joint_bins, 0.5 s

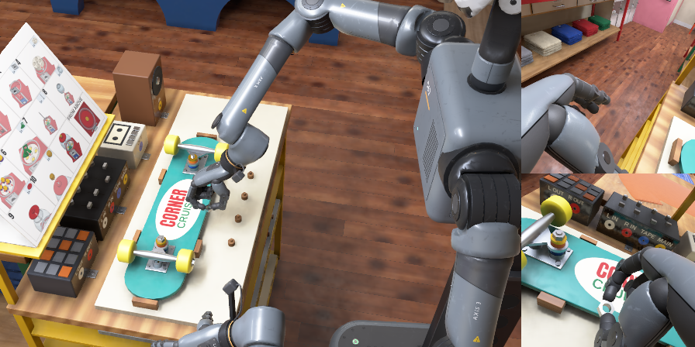R joints 78 49 -104 88 -133 37 -78, 588 -96 102, -1 26 -97, 98 -20 -6, 5, tips 17 30 107, 25 59 109, 6 44 68, -13 42 61. L joints -3 36 4 97 -136 45 -124, 590 289 165, 38 -61 -69, -76 -63 14, 96, tips 17 13 122, 29 -106 123, 6 -107 125, -18 -107 121. Torso joints 780. Camera 410 936 1313, 3 -69 -72, -100 -6 1

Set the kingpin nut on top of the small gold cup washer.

129 164 114 109 170 93 82 5 128 128 128 128 128 128 128 128 128 128 128 128 128 128 128 128 128 128 128 255 128 128 128 128 128 128 128 128 128 128 128 128 128
